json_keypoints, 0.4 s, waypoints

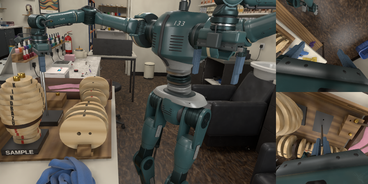R 543 -375 1081, 0 0 -100, -8 -100 0, 9. L 292 336 1192, 0 0 -100, 0 100 0, 110. Base. Camera 825 606 1324, -64 -69 -34, -75 66 6
{"right": {"points": [543.1, -374.8, 1201.2, 544.0, -360.3, 1081.2, 541.6, -389.2, 1081.2]}, "left": {"points": [291.4, 335.7, 1311.6, 291.5, 400.8, 1191.7, 291.5, 270.8, 1191.6]}, "base": [0.0, 0.0, 0.000]}

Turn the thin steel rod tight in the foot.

{"right": {"points": [543.6, -374.8, 1200.2, 554.2, -367.9, 1080.2, 533.1, -381.7, 1080.2]}, "left": {"points": [291.8, 335.4, 1311.3, 291.8, 400.4, 1191.3, 291.8, 270.4, 1191.3]}, "base": [-0.1, 0.0, 0.000]}
